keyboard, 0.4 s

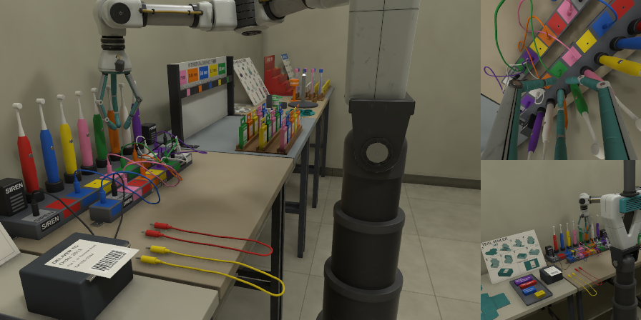R -342 226 1021, -5 100 3, -100 -5 6, 22, tips 0 -17 199, 15 9 199, -15 8 200. Base. Camera 391, 0 31 95, 100 1 0

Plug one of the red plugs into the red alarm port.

> d22 r8 s32 i3 q15 j2
